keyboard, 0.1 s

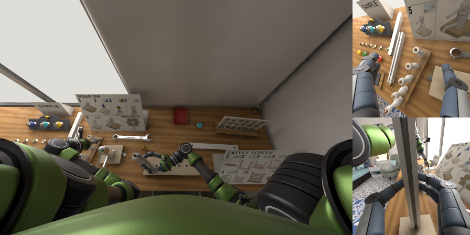R -171 714 112, -100 0 6, 6 0 100, 22, tips 0 -20 144, 12 19 146, -12 19 146. L -549 729 235, -48 76 43, 87 47 15, 126, tips 0 75 145, 12 -74 147, -12 -74 147. Base. Head 0 60. Camera 910, 0 88 47, 100 0 0

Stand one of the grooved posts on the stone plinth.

R> a1 f3 s1 x15
